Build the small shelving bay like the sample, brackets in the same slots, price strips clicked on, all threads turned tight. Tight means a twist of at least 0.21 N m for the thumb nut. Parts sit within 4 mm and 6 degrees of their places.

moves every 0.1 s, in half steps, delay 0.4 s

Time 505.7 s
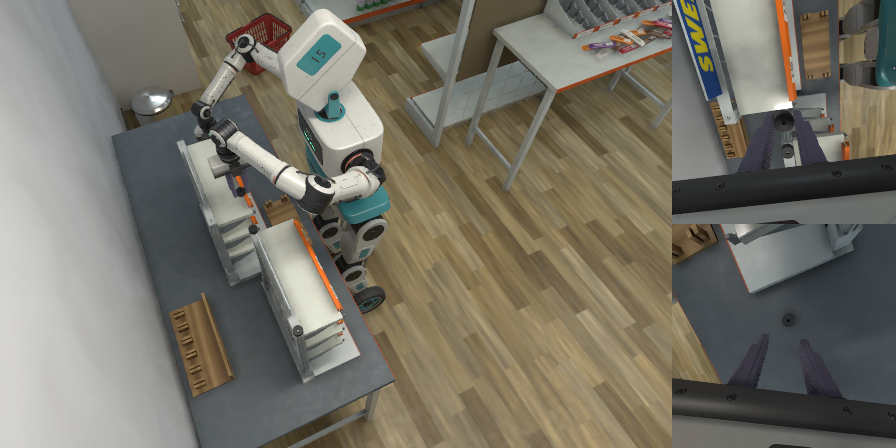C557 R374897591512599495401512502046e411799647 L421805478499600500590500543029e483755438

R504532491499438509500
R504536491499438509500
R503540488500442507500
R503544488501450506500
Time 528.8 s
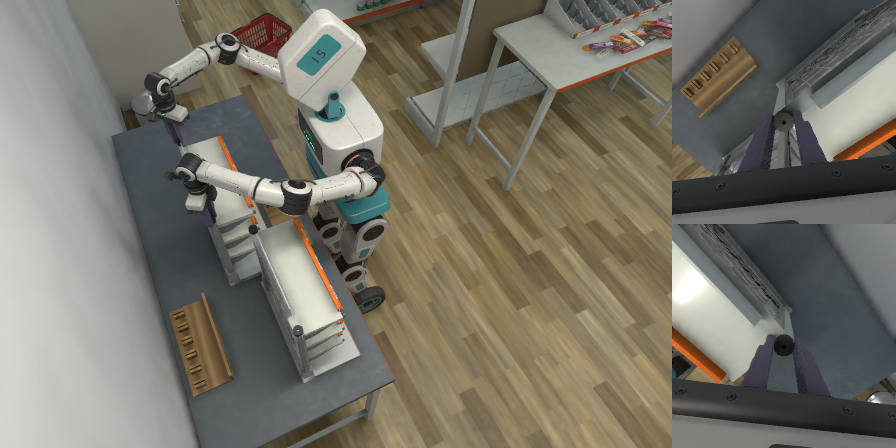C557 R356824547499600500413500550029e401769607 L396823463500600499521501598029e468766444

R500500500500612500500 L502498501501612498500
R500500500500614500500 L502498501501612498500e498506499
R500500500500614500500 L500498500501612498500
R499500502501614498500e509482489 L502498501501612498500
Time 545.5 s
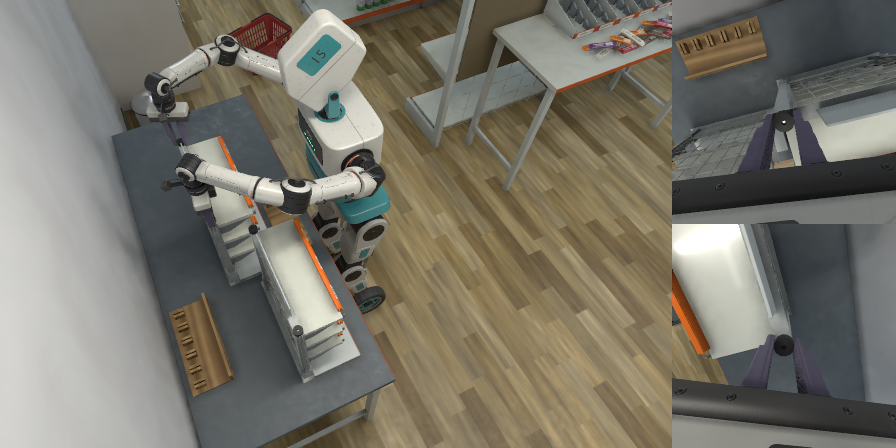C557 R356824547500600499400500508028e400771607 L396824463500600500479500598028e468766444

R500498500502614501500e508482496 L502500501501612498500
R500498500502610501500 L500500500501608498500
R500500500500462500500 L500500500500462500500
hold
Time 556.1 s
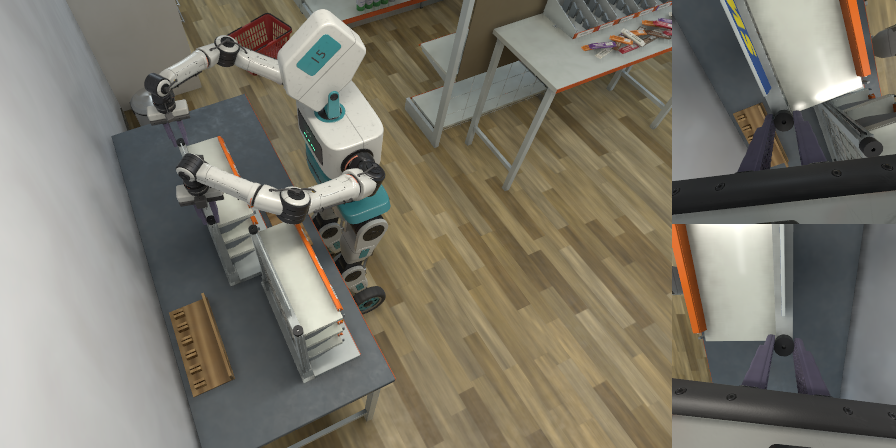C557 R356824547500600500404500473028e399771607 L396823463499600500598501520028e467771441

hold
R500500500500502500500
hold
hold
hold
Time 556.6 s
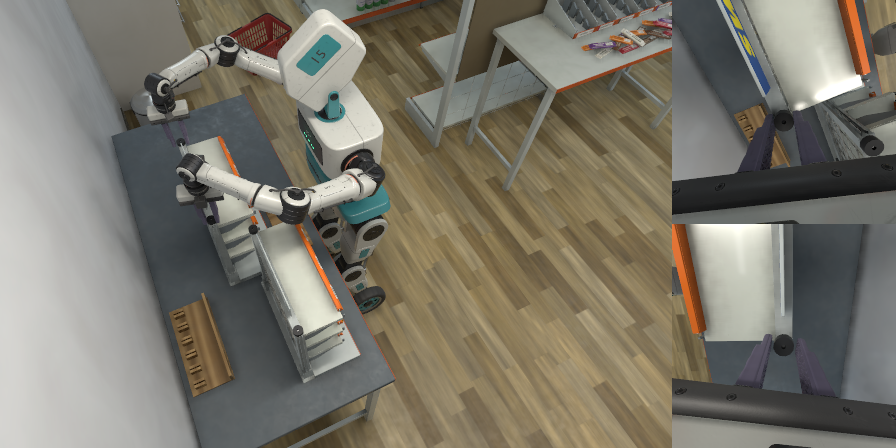C557 R356824547500600500404500473044e399771607 L396823463499600500598501518030e467771441

hold
L502500501498500499460
L500500500498500499460
L500500500500500500460
L500500500
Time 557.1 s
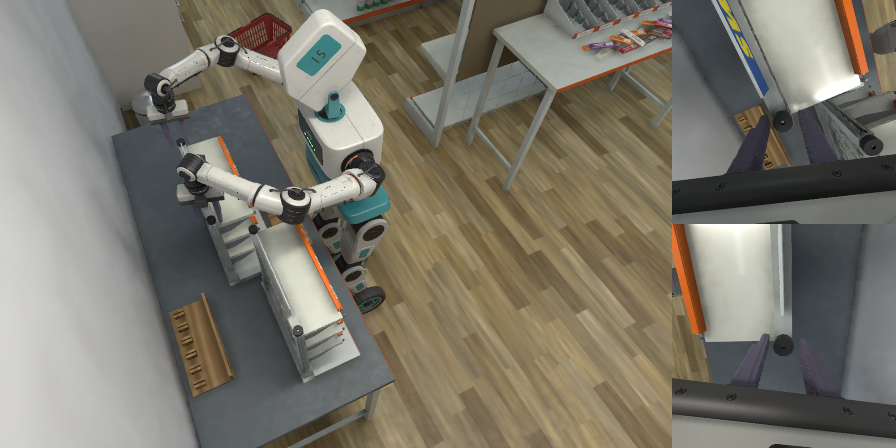C557 R356824547500600500404500474044e399771606 L396823463499600500599501517044e467771441

L502500501501500498470
R503498499
hold
hold
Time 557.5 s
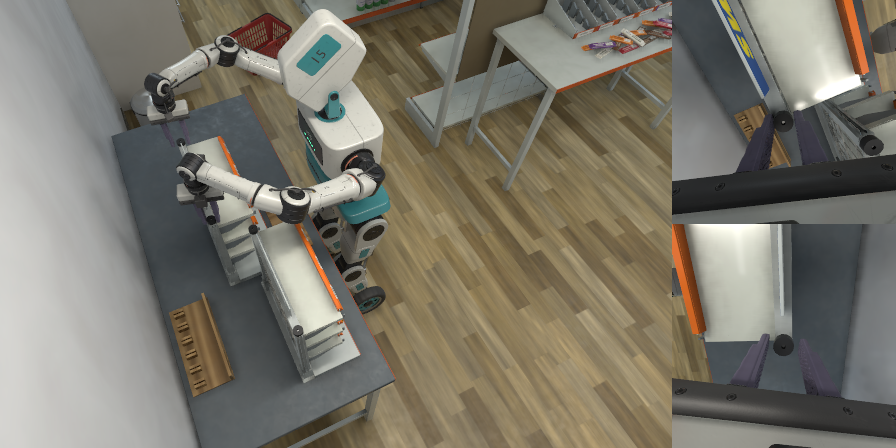C557 R356824547500600500404500474044e399771606 L396823463499600500599501517028e467771441

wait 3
L504500501501504498500
L504500501501510498500
L504500501501514498500e502494501
L504500501501516498500
L504500501498516499500
L504500501498516499500
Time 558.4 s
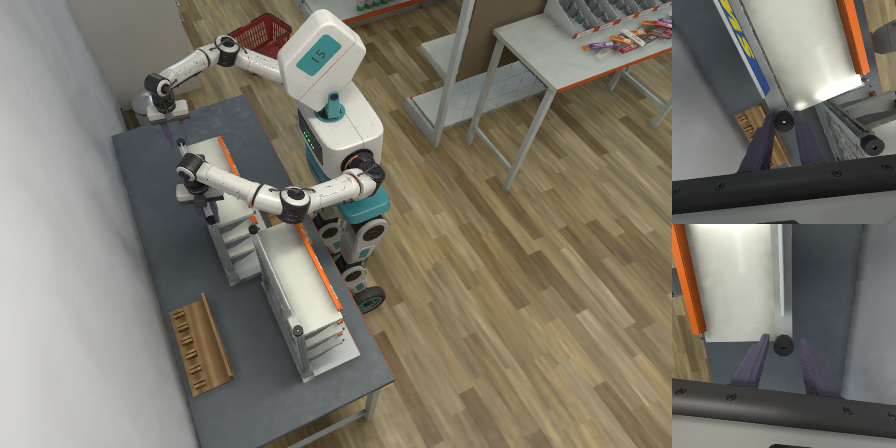C557 R356824547500600500404500474044e399771606 L396823463499600500599501517028e467771441

hold
hold
L504500501501510498500
L504500501501512498500
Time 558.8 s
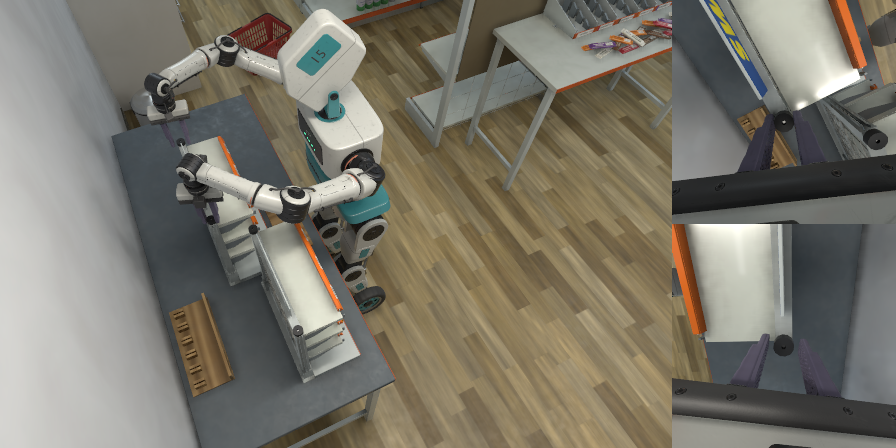C557 R356824547500600500404500474044e399771607 L396823463499600500600501508028e467771441

L504500501501514498500
L504500501498514499500
hold
hold
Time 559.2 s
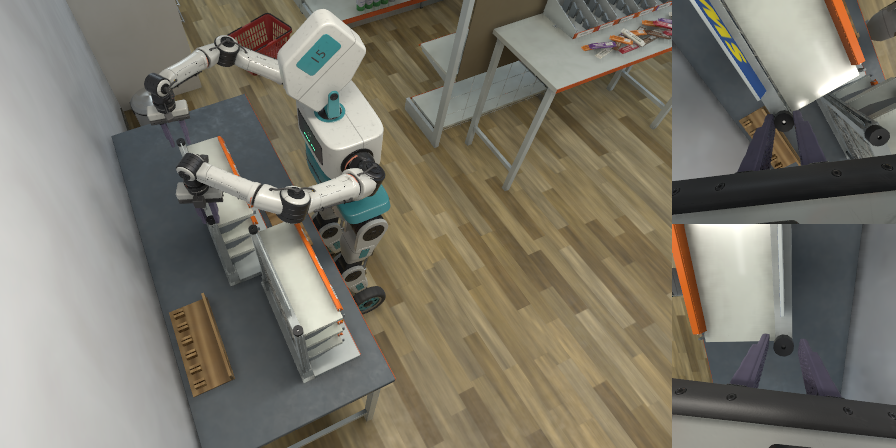C557 R356824547500600500404500474044e399771607 L396823463499600500600501504028e467771441

L500500500500500500500
hold
hold
hold
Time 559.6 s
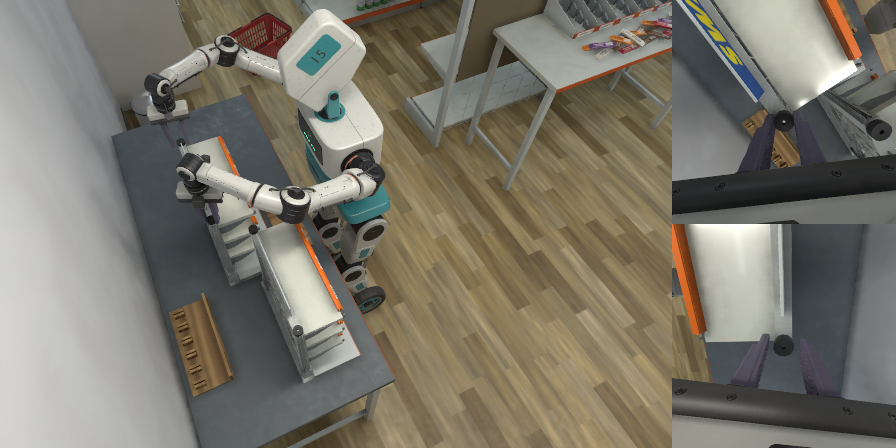C557 R356824547500600500404500474044e399771607 L396823463499600500600501499028e467771441

L502500501500500500516
hold
hold
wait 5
R500478500500502500500 L503478499501504498500
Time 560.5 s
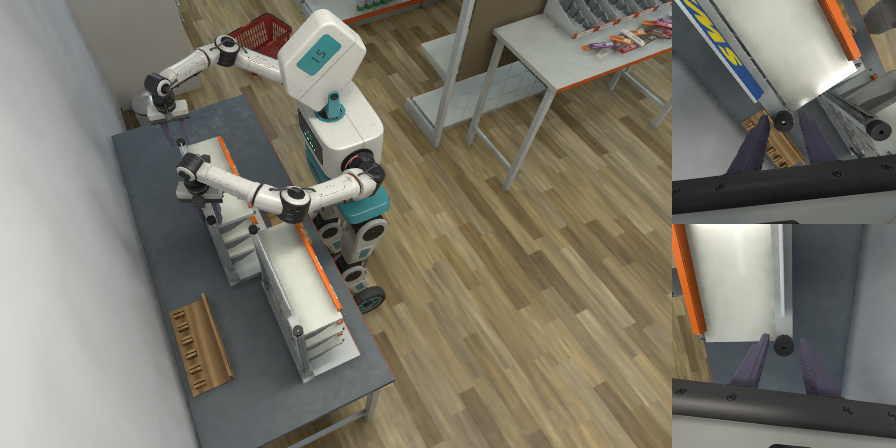C557 R356824547500600500404500474044e399771606 L396823463499600500600501499044e467771441

R501458503 L507458500
R504458512499496502500 L522456500500494500500
R508472527499490502500 L538462494500482500500
R516486554499484502500 L559468484500466500500
R524492576500482500500 L574476475500454500500
R527496581501484498500 L574492468501456498500
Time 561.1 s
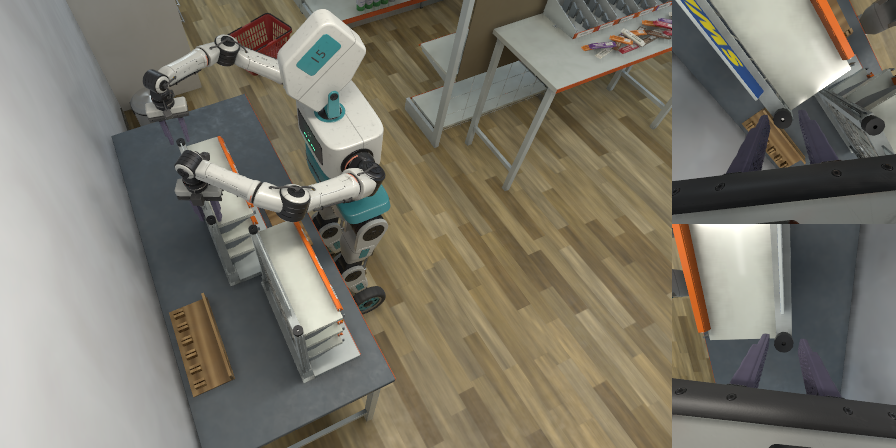C557 R356819547500600500403500475044e400770606 L397819463500600500600500497044e467769442

R529498572501488498500 L567508465501464498500
R521498555501494498500 L550514469499474497500
R515498539501498498500 L536512479499486497500
R508498520501498498500 L518506491501494498500
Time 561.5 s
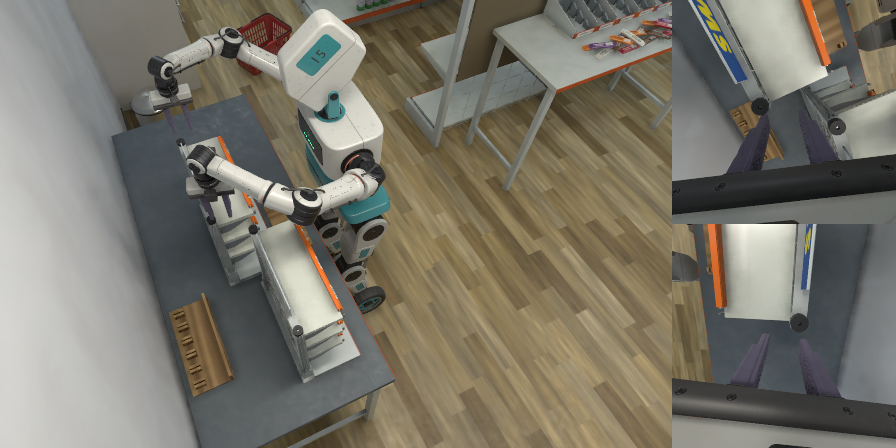C557 R360815558498600499407498464044e402769617 L409812460499600500598501520044e477765435

R503500507
hold
hold
L500500500
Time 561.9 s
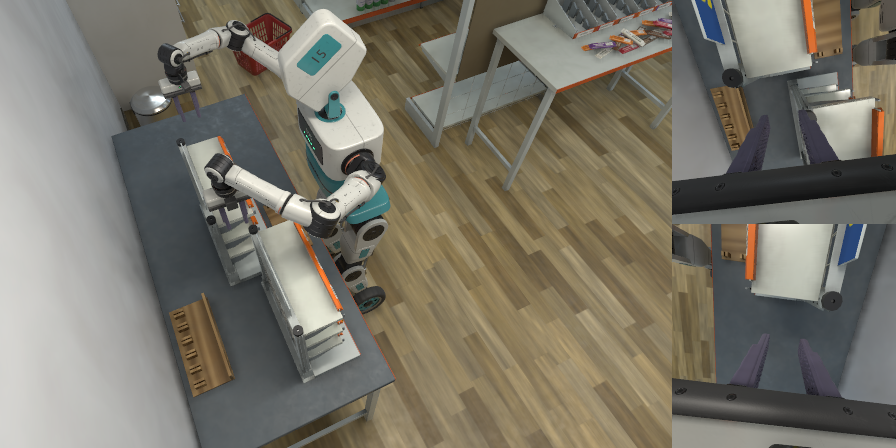C557 R365815570499600499409499459044e406772629 L420814454500600500592500540044e488767427

hold
hold
hold
hold
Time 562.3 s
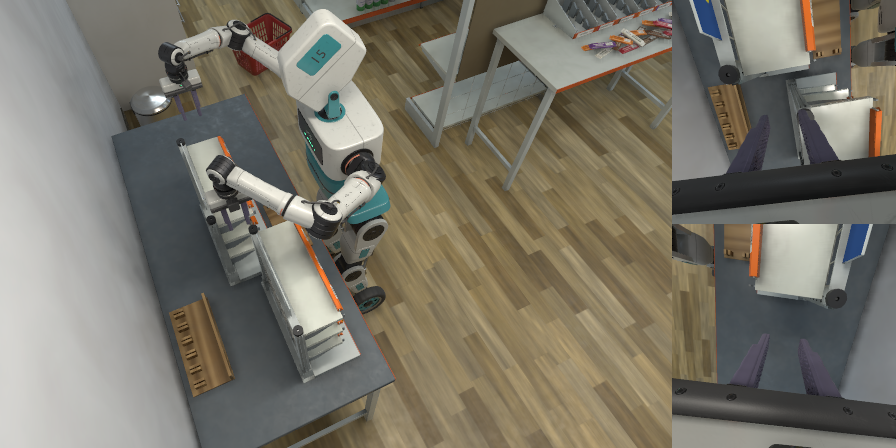C557 R365815571499600500409499458044e406772630 L421814453500600500591500541044e488767426

hold
hold
hold
hold
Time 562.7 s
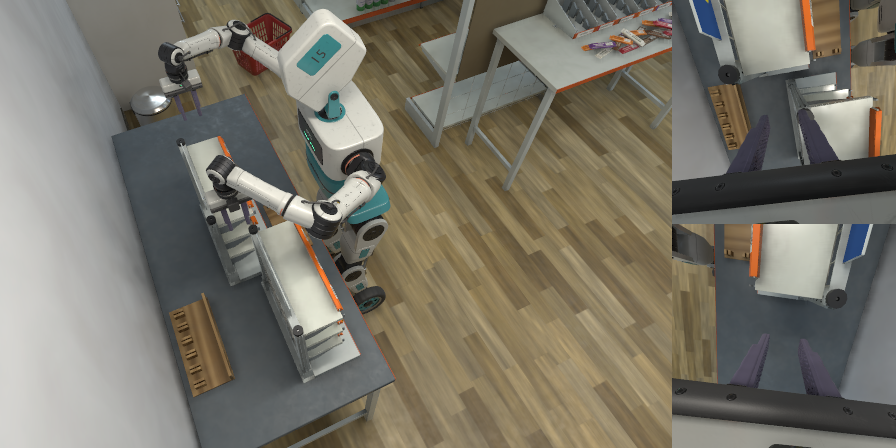C557 R365815571499600500409499459044e406772629 L421814453500600500591500540044e488767426

hold
hold
hold
hold
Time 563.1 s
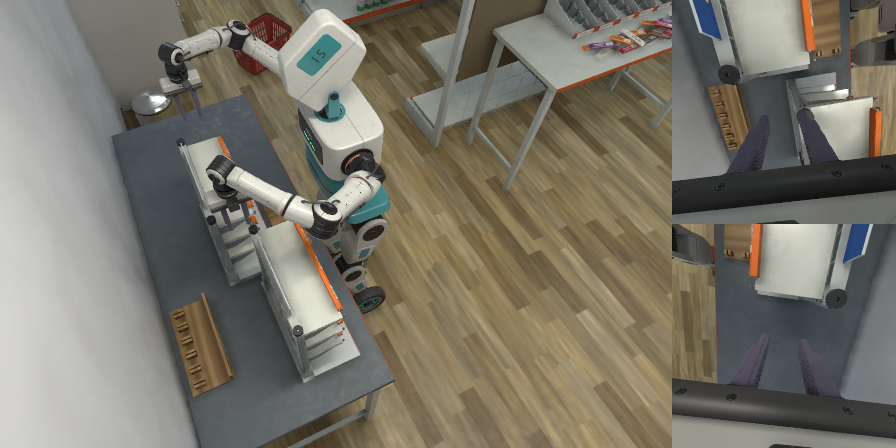C557 R365815571499600500409499459044e406772629 L421814453500600500591500540044e488767426

done
